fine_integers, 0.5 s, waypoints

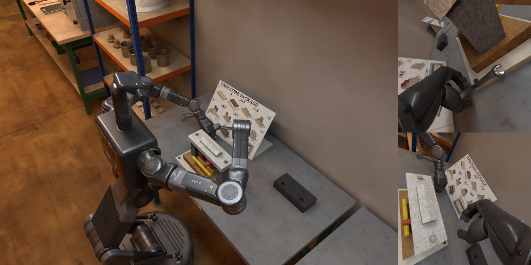R 431 -219 1134, 0 1 -100, 71 71 1, 24, tips 15 27 125, 24 66 125, 6 66 125, -10 40 66, -21 39 59. L 485 81 879, 9 -4 -99, -10 99 -5, 27, tips 15 -24 124, 23 -67 125, 6 -67 125, -10 -41 65, -22 -39 59. Base. Camera -289 -977 2185, 40 60 -69, 83 -56 0
43123,-21900,113409,-11980,-29031,-143,2381,1494,2714,12463,2363,6598,12531,628,6592,12541,-969,3989,6614,-2126,3943,5927,48523,8121,87886,-1542,30464,-724,2725,1518,-2438,12401,2336,-6672,12478,589,-6654,12480,-1004,-4054,6538,-2151,-3903,5879,0,0,0

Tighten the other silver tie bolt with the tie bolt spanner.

43140,-21907,113405,-11983,-29040,-140,2332,1491,2724,12462,2450,6610,12538,651,6544,12508,-970,3992,6629,-2109,3943,5930,48480,8035,87886,-1547,30464,-725,1634,1525,-3148,12430,2390,-6238,12507,613,-6085,12510,-1000,-4048,6578,-2051,-3903,5879,-3,15,1
